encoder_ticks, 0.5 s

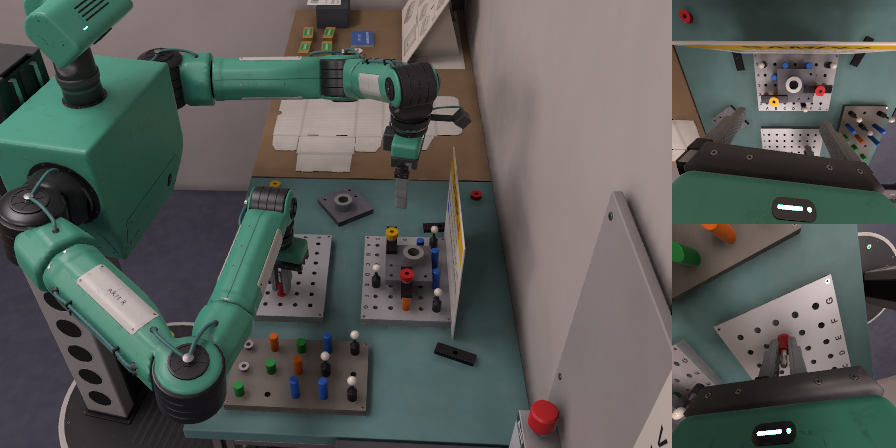R joints 79 31 -86 124 -99 94 5, 427 -65 902, 0 0 -100, -100 5 0, 13. L joints 88 16 -63 78 82 -116 59, 651 69 1098, 0 0 -100, 0 -100 0, 110. Torso joints 593. Camera 790 -939 1886, -20 72 -66, 97 24 -3
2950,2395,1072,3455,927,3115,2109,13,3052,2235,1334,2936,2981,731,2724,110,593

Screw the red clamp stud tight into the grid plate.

2917,2392,1106,3452,916,3147,2847,0,3052,2235,1334,2936,2981,731,2724,110,594
